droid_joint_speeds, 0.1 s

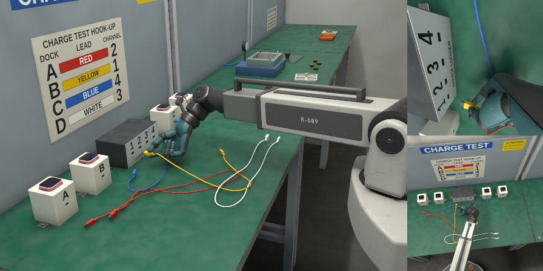R joints 35 84 106 47 -74 97, 682 -226 58, 77 63 -11, -8 -7 -99, 0, tips 16 45 121, 16 64 122, 7 33 71, -8 28 65, -17 31 57. Torso joints 568. Base. Camera 337 857 590, 15 -90 -40, -99 -15 -3

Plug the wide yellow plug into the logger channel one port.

[-0.03, -0.03, 0.045, 0.02, 0.11, 0.00, 0.99, 0.000, 0.000, 0.000, 0.000, 0.000, 0.000, 0.000, 0.000, 0.000, 0.000, 0.000, 0.000, 0.000, 0.000, 0.000, 0.000, 0.000, 0.000, 0.00]
